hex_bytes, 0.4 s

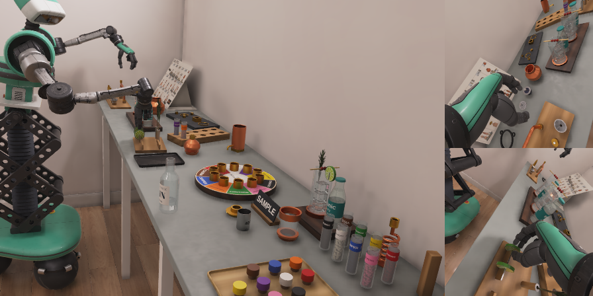R -333 497 1798, 0 100 0, -26 0 97, 12, tips 15 33 124, 23 61 125, 6 60 125, -10 40 66, -21 39 60. L -535 325 2458, 1 100 -1, -97 1 26, 52, tips 15 -13 124, 24 -80 125, 6 -80 125, -10 -40 66, -21 -39 59. Base. Camera 568, 2 30 95, 100 -7 0

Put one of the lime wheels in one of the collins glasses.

8037FF80B800800800FF78078438018007D48018007B4802800800800800800800800800800800800800755800800800800800800800800800800800800800800800800800800
